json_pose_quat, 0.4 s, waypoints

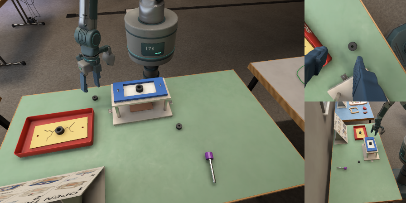R 452 -313 107, 7 -11 -99, -70 70 -13, 56. Base. Camera 1069 -74 695, -64 5 -77, 7 100 1
{"arm": {"position": [0.452, -0.313, 0.107], "rotation": [0.010, -0.381, 0.922, -0.065], "gripper": 0.056}, "base": [0.000, 0.000, 0.000]}

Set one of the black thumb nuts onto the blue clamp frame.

{"arm": {"position": [0.444, -0.328, 0.073], "rotation": [0.004, -0.434, 0.901, -0.002]}}
